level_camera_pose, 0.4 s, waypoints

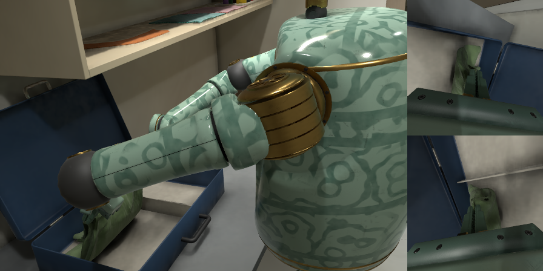R -256 578 1078, -52 82 24, 74 58 -34, 4. L -351 576 864, -52 82 24, -73 -58 37, 2. Base. Camera 748, -3 39 92, 100 9 0
R436644519448582524574558466004 L412644466448582524427442537002 B500500500

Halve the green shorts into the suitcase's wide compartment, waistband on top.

R453663512477597512588526459000 L428663456476596512414473543000
